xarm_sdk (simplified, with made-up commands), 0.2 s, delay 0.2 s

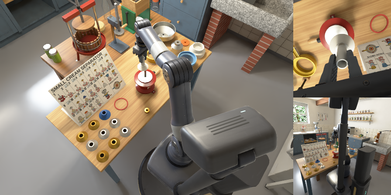R 525 -224 300, 1 0 -100, 1 100 0, 21. Base. Camera 17 348 1155, 33 -39 -86, -76 -65 1
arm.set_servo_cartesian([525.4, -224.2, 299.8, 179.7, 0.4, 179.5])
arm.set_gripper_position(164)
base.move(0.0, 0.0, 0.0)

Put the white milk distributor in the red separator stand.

arm.set_servo_cartesian([525.9, -246.9, 277.5, 179.9, 0.5, 179.5])
arm.set_gripper_position(76)
base.move(0.1, -0.2, 0.0)
